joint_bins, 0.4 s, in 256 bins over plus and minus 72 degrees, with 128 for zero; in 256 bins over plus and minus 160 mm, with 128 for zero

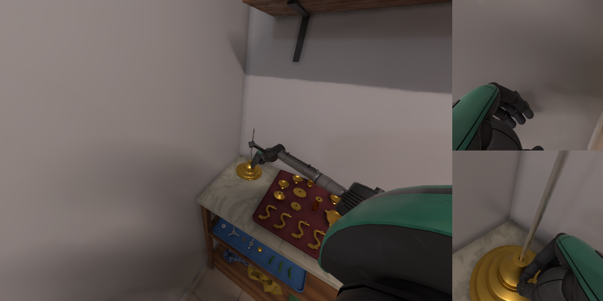R joints 29 51 -26 69 43 -44 53, 589 -474 68, 24 27 -93, 76 -65 1, 0, tips 15 40 125, 16 53 126, 6 44 74, -10 40 66, -21 39 60. L joints -41 12 0 132 3 -55 6, 268 230 -13, -3 4 -100, -100 5 3, 39, tips 15 -20 124, 21 -74 125, 4 -74 126, -12 -75 122, -28 -76 109. Torso joints 377. Base. Head -28 33. Camera 88 -41 604, 73 -39 -56, -46 -89 1

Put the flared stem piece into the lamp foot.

120 132 135 132 141 136 127 40 128 118 128 127 144 127 128 128 128 128 128 128 128 128 128 128 128 128 128 128 128 128 103 128 128 128 128 128 128 128 128 128 128 128 128 128 128 128 128 128 128 128 128 128
